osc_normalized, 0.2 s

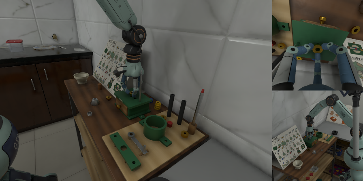R 514 -2 91, 1 0 -100, 32 95 1, 24, tips 0 -21 146, 18 10 146, -16 9 147. Base. Camera 196 -485 394, 51 73 -45, 83 -55 4

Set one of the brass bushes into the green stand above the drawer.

[0.000, -0.001, -0.007, 0.000, 0.000, 0.000, 0.88, 0.000, 0.000, 0.000, 0.000, 0.000, 0.000, 0.000, 0.000, 0.000, 0.000, 0.000, 0.000]
